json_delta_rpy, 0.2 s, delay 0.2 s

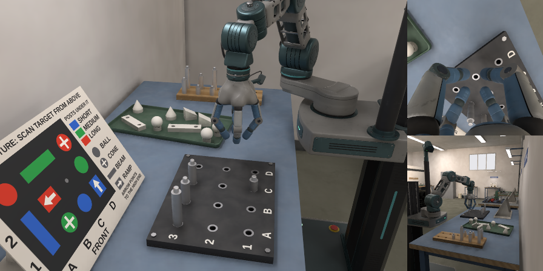R 366 316 119, -1 2 -100, -15 99 2, 33, tips 0 -26 158, 26 0 158, 0 26 158, -27 0 158. Base. Camera 296 1174 571, 16 -87 -47, -98 -19 0

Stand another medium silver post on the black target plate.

{"arm": {"position": {"x": 25.4, "y": -49.4, "z": 3.3}, "rotation": {"roll": 0.1, "pitch": 0.0, "yaw": -6.8}, "grip": 0.20}}
